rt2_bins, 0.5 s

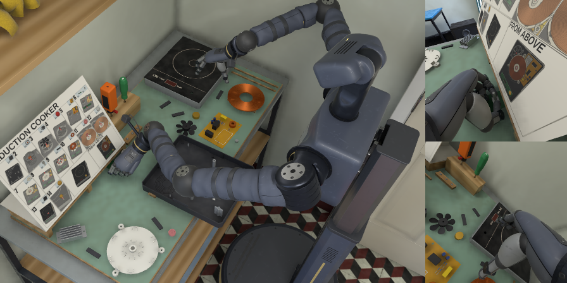R 548 -224 1023, 0 0 -100, 99 14 0, 96, tips 15 -12 123, 21 106 124, 4 106 125, -13 107 122, -28 104 102. L 696 208 833, 47 1 -88, 2 -100 0, 3, tips 18 -33 106, 18 -58 108, 7 -44 68, -10 -40 61, -21 -40 55. Base. Camera 24 934 2253, 24 -57 -79, -87 -48 8

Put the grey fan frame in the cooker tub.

0 128 128 128 128 128 128 0 128 128 128 128 128 128 128 128 128 128 128 128 128 128 128 127 129 129 128 130 114 255 129 129 128 128 128 128 128 128 125 128 127 125 127 127 125 128 128 128
